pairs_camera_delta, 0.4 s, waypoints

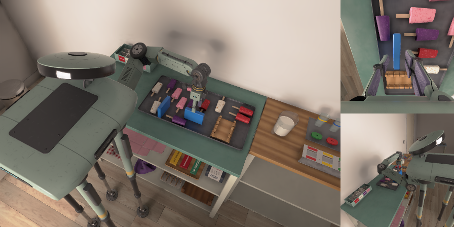R 137 -38 1289, -2 61 79, 44 -71 55, 40. Base. Camera 1124, 2 -61 -79

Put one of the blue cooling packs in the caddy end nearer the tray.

position x=-2 y=+22 z=+30 rotation rx=-0.3 ry=+0.4 rz=+0.4 grip=-8 | base forward=+0 left=+0 turn_left=+0.0
